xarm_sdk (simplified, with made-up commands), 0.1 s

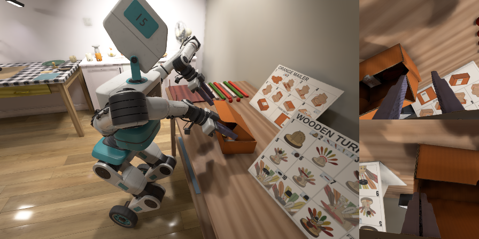R 545 -64 101, 80 24 -54, -28 96 2, 2. L 418 147 156, 62 19 -76, -6 98 19, 50. Base. Camera 475 -700 585, -22 80 -56, 96 27 0
right.set_servo_cartesian([544.9, -63.7, 101.4, 177.5, 57.0, -166.0])
right.set_gripper_position(12)
left.set_servo_cartesian([418.1, 147.2, 156.3, 165.6, 38.5, 174.6])
left.set_gripper_position(331)
base.move(0.0, 0.0, 0.0)

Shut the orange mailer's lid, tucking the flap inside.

right.set_servo_cartesian([545.2, -63.9, 100.7, 177.4, 56.9, -166.2])
right.set_gripper_position(0)
left.set_servo_cartesian([423.9, 143.9, 173.6, 162.0, 32.8, 165.7])
base.move(-0.1, 0.0, 0.0)
